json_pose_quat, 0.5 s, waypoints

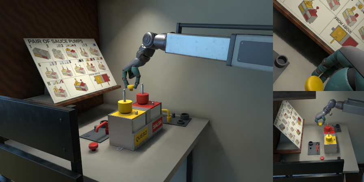R 812 -275 199, 0 -1 -100, 99 -14 0, 28, tips 15 24 122, 24 68 123, 6 67 123, -8 28 66, -17 31 57. Base. Camera 385 603 388, 40 -89 -22, -91 -41 -3
{"arm": {"position": [0.812, -0.275, 0.199], "rotation": [0.004, 0.753, 0.657, -0.004], "gripper": 0.028, "thumb": [0.015, 0.024, 0.122], "index": [0.024, 0.068, 0.123], "middle": [0.006, 0.067, 0.123], "ring": [-0.008, 0.028, 0.066], "little": [-0.017, 0.031, 0.057]}, "base": [0.000, 0.000, 0.000]}

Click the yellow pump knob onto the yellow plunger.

{"arm": {"position": [0.777, -0.143, 0.250], "rotation": [0.005, 0.753, 0.658, 0.000], "gripper": 0.013, "thumb": [0.017, 0.041, 0.117], "index": [0.023, 0.059, 0.121], "middle": [0.006, 0.060, 0.121], "ring": [-0.008, 0.028, 0.063], "little": [-0.016, 0.031, 0.058]}}
